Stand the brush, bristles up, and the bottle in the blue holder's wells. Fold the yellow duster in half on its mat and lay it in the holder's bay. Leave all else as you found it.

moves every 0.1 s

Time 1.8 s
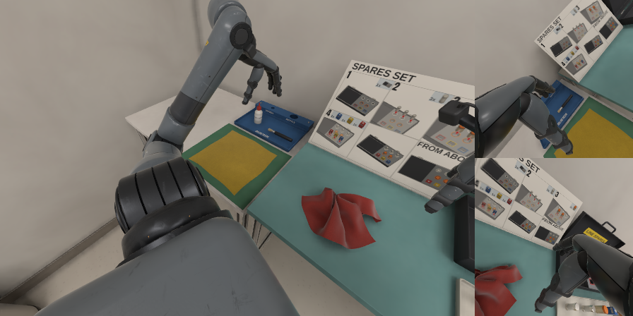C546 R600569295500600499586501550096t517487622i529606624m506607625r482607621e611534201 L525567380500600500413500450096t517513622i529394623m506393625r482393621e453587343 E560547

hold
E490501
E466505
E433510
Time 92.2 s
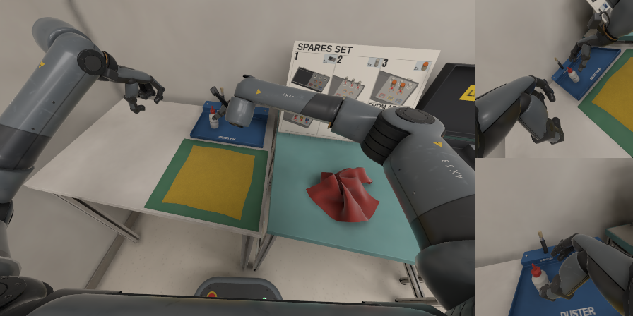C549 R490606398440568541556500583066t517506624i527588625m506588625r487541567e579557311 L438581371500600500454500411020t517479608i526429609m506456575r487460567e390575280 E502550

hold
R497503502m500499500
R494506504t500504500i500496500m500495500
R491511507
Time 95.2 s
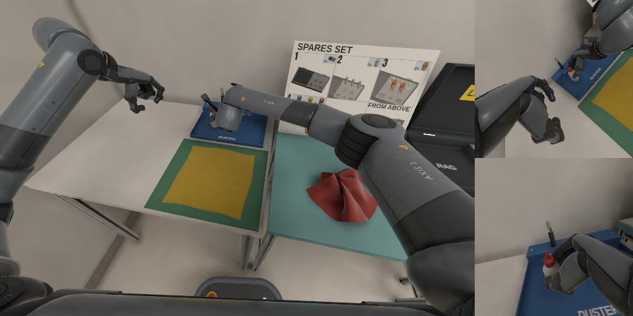C549 R482614403440568542557500582029t516524623i526569624m506569624r487541563e568562313 L438581371500600500454500411020t517479608i526429609m506456575r487460567e390575280 E502550

R503484499499504500500m500491498r500500497
R511482502500507500500r500500497
R520483505500509500500
R531484510499512500500r500501497
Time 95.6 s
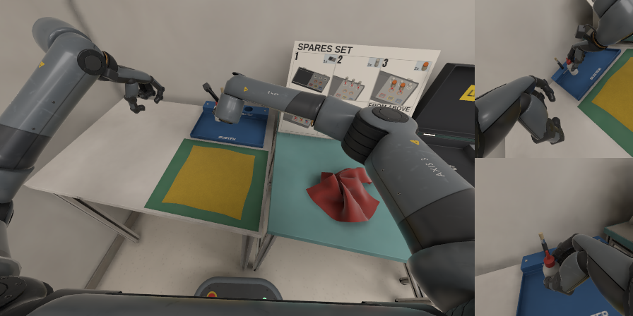C549 R489606405445569548566500575029t516523623i526569624m506569625r487541559e570558313 L438581371500600500454500411020t517479608i526429609m506456575r487460567e391575280 E502550

R538486514499514500500
R540490518500514500500
R541494520500514500500t502516496r500501499
R539498522500512500500
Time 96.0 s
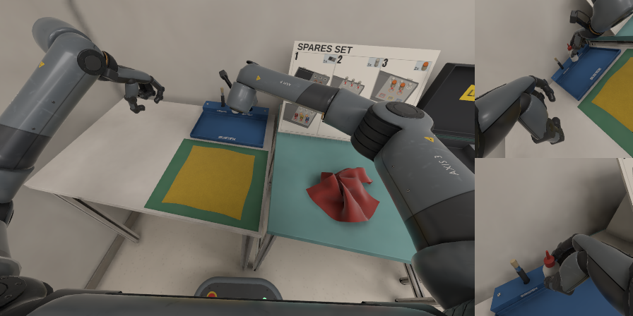C549 R507602413457569558581501559029t517523623i526569624m506569625r487542557e573555313 L438581371500600500454500411020t517479608i526429609m506456575r487460567e391575280 E502550

R535500522501510500500
R528502520501509500500
R521503516500507500500
R512502511500504500500
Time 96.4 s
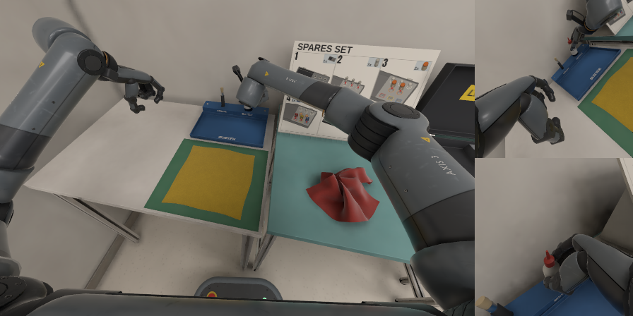C549 R519603422464569563587501549029t517523623i526569624m506569625r486543557e572556313 L438581371500600500454500411020t517479608i526429609m506456575r487460567e391575280 E502550

R506502507
R503501503501501499500
hold
hold
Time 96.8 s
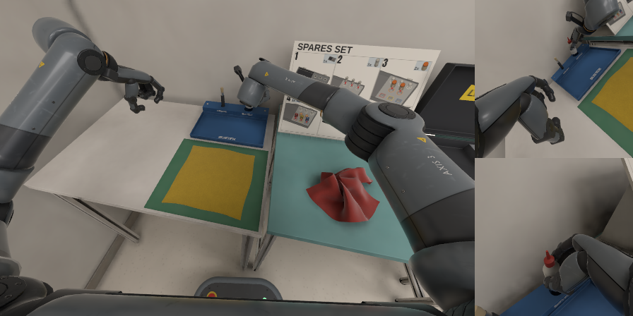C549 R520604423465568564588500548029t517523623i526569624m506569625r486542557e571556313 L438581371500600500454500411020t517479608i526429609m506456575r487460567e391575280 E502550

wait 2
R499500499499500500500
R498501499499500499500
R497502499498500497500
R497504499498500497500
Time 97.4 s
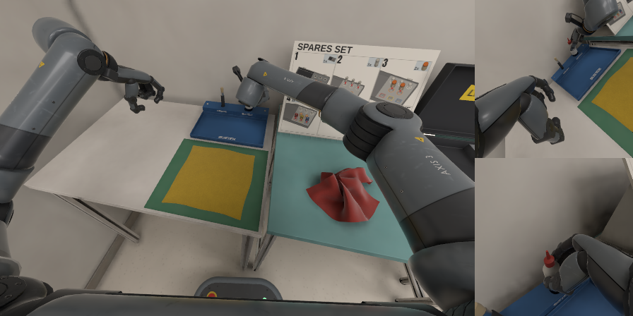C549 R519605423467570563588499548029t517523623i526569624m506569625r486542557e569556313 L438581371500600500454500411020t517479608i526429609m506456575r487460567e390575280 E502550

R498503500e494495501
R500502500
hold
R500501499
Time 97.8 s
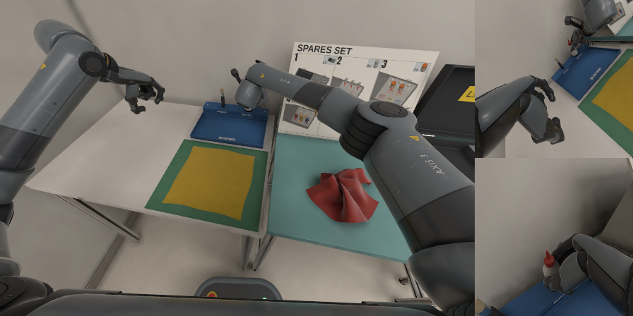C549 R519607423467571562588498548029t517523623i526569624m506569625r486542557e568556314 L438582371500600500454500411020t517479608i526429609m506456575r487460567e390575280 E502550

hold
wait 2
R501501500
R501502500
R501503499
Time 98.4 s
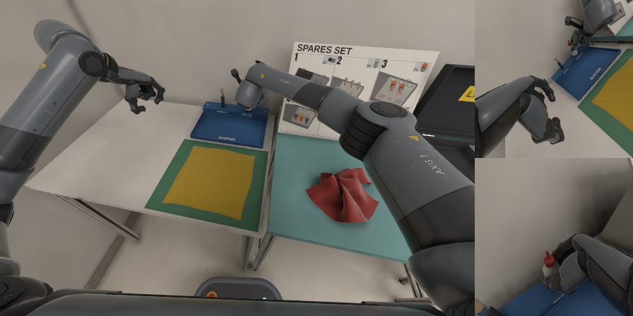C549 R519607423467571562588498548029t517523623i526569624m506569625r486543557e568556314 L438582371500600500454500411020t517479608i526429609m506456575r487460567e390575280 E502550

R500503499
R500503500
R500503500
R500503500
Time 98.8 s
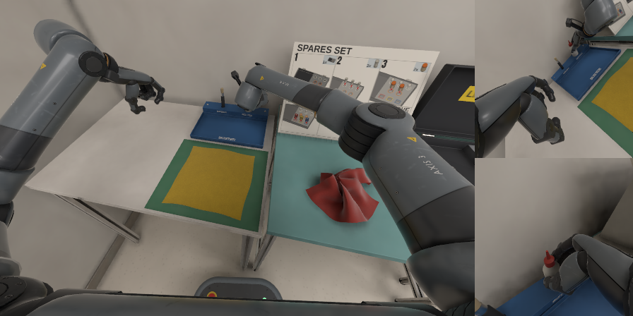C549 R519609423467571562588498548029t517523623i526569624m506569625r486542557e568557314 L438582371500600500454500411020t517479608i526429609m506456575r487460567e390575280 E502550

R500503500
R500504500
R500505499
R500505499
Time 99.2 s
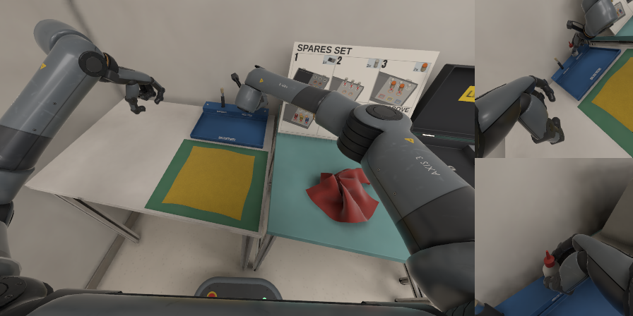C549 R519611422467571562588498548029t517523623i526569624m506569625r486542557e567557314 L438582371500600500454500411020t517479608i526429609m506456575r487460567e390575280 E502550

R500505500
R500505500
R501505500
R501505500
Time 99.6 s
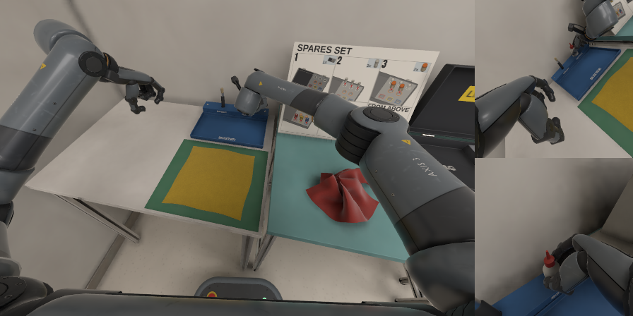C549 R519613423467571562588498548029t517523623i526569624m506569625r486542557e567559314 L438582371500600500454500411020t517479608i526429609m506456575r487460567e391575280 E502550

R500505500
R500505499
R500505499
R500505500
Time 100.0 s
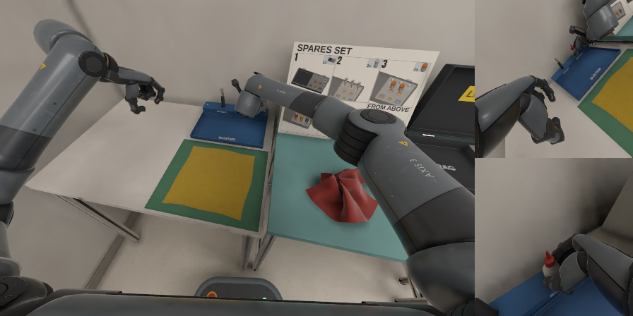C549 R519615422467571562588498548029t517523623i526569624m506569625r486542557e566560313 L438582371500600500454500411020t517479608i526429609m506456575r487460567e391575280 E502550

R500499500
hold
hold
hold
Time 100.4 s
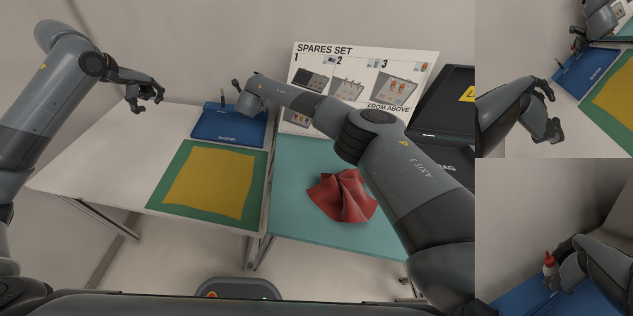C550 R519615422467571562588498548029t517523623i526569624m506569625r486543557e566559313 L438582371500600500454500411020t517479608i526429609m506456575r487460567e390575280 E502550

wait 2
R500500500 Li500500501
Lt500502504i500495506m500500505
Lt500512512i501484514m500496523
Lt500523515i502473514m500473543
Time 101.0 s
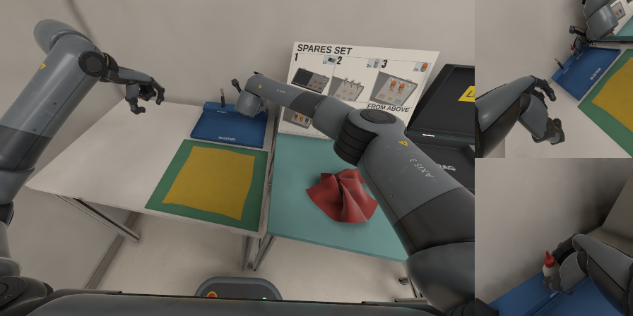C549 R519615423467571562588498548029t517523623i526569624m506569625r486542557e566559313 L438582371500600500454500411027t517482613i527422617m506456584r487460567e390575280 E502550

Lt500529509i502475507m500448542
Lm500443523
Li501494499m500469505
Lt500504499i500496499m500484499
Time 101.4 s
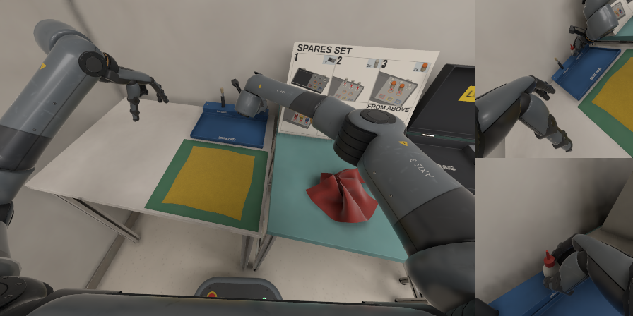C549 R519615423467571562588498548029t517523623i526569624m506569625r486542557e566559313 L438582371500600500454500411096t517511623i529396624m506399625r487460567e390575280 E502550

hold
hold
Rt501511498i500494499m500494498 L502502498t500497501i500503501m500504500
R500499499t500503500i500498500m500498500e499495501 L505506495t500496501i500505501
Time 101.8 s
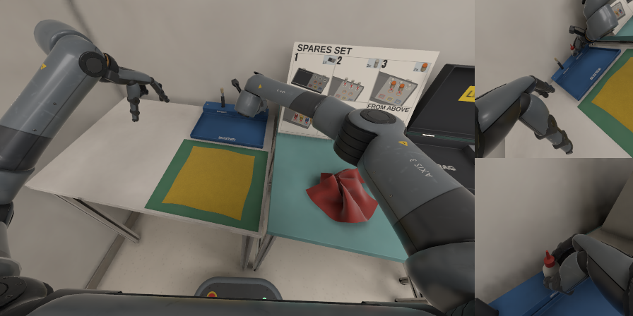C549 R519615423467571562588498548029t517523623i526569624m506569625r486542557e566559313 L439582371500600500454500411096t517512622i529394624m506394625r487460567e390575279 E502550

R501497498t500499500i500501500m500501500e501493501 L508510492t500496501m500505500
R502496497t500499500m500502500e503493501 L511514489t500496501i500504500m500504500
R503494495t500499500i500502500m500502500 L514517487t500493502i500503501m500502500
R504490491499500499500t500498500i500503500m500502500 L515518486t500498500i500502500m500502500
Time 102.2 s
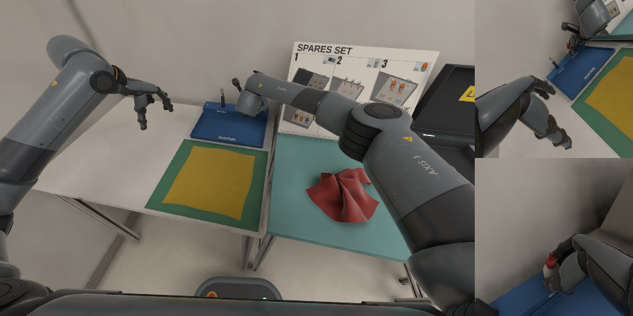C549 R520613421467571562588498548034t516521624i526571625m506571625r486542557e568556314 L444588366500600500454500411089t517506624i528401625m506400625r487460567e390578276 E502550

R505488483498498498500t500494500i501506500m500507500r500499502 L515518486500501500500
R504488475497495497500t500489500i501511500m500512500r500499505 L515518486
R500491466495492493500t500486500i501515500m500515500r500499505 L515518486
R496496459492488490500t500484500i502517500m500516500r500499506 L514518487
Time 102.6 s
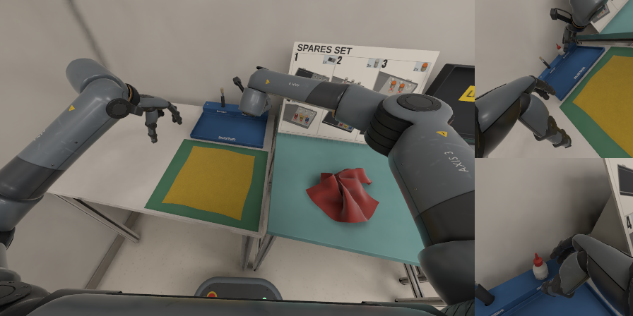C549 R521609410468576557584495554056t516511624i527583625m506583625r487541561e578550312 L450596360500600500453500412088t517505623i528402625m506401625r487460567e389583272 E502550

R493501454490485488500t500484500i502516500m500516500r500499505 L514518487
R491503452490484487500 L515518486
R490504452490483488500m500506499 L515518486
R490504452490482488500r500500501 L514518486500501501500
